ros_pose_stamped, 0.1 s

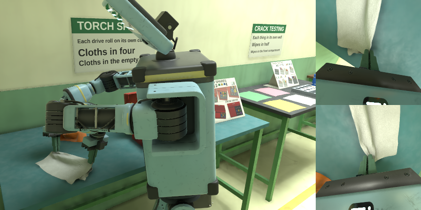R 524 -217 38, -4 23 -97, 50 85 18, 3. L 322 -104 51, 23 5 -97, -54 -83 -17, 2. Base. Camera 36 883 665, 0 -95 -32, -100 -1 4
right_pose: {position: {x: 0.5244, y: -0.2169, z: 0.0376}, orientation: {x: -0.257, y: -0.959, z: -0.106, w: 0.047}}
right_gripper: {position: 0.0026}
left_pose: {position: {x: 0.3221, y: -0.1040, z: 0.0505}, orientation: {x: -0.950, y: 0.288, z: -0.103, w: 0.058}}
left_gripper: {position: 0.0025}
base: {forward: 0.0000, left: 0.0000, turn_left: 0.000}

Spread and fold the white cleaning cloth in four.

right_pose: {position: {x: 0.5211, y: -0.2225, z: 0.0396}, orientation: {x: -0.230, y: -0.968, z: -0.086, w: 0.055}}
right_gripper: {position: 0.0034}
left_pose: {position: {x: 0.3134, y: -0.1207, z: 0.0556}, orientation: {x: -0.957, y: 0.272, z: -0.083, w: 0.049}}
left_gripper: {position: 0.0033}
base: {forward: 0.0002, left: 0.0000, turn_left: 0.000}
